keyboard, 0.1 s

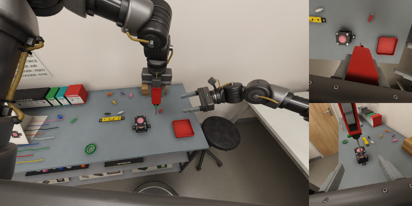R 145 435 366, -93 38 3, 4 0 100, 78. L 8 373 367, 0 100 -1, 100 0 -4, 42. Base. Camera 1519, 0 76 65, 100 0 0

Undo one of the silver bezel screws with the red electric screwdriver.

L> x10 B 0 0 2.1
